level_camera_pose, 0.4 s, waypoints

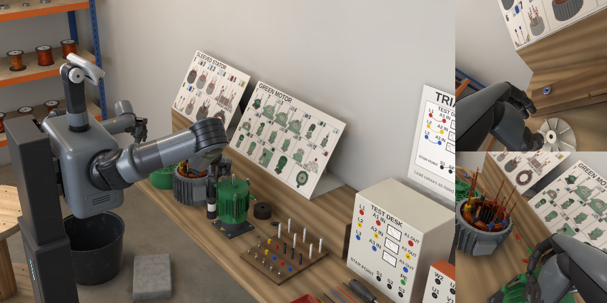R -33 1108 1797, 0 100 -2, 48 1 88, 0, tips 17 33 107, 25 53 109, 6 44 66, -13 41 58. L -384 1174 2235, 0 100 -1, -22 -1 -98, 36, tips 17 -20 123, 26 -73 125, 6 -73 125, -13 -40 67. Base. Camera 1292, 0 48 88, 100 0 0
R492777699500600498548501588000t500500500i500500500m500500500r500500500 L404793809500600499478499402036t500500500i500500500m500500500r500500500 B500500500

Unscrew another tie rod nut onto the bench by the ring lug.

R492777699500600499502501600001t502510496i499491495m500500499r500501499 L404793809500600500478500402037i500501500
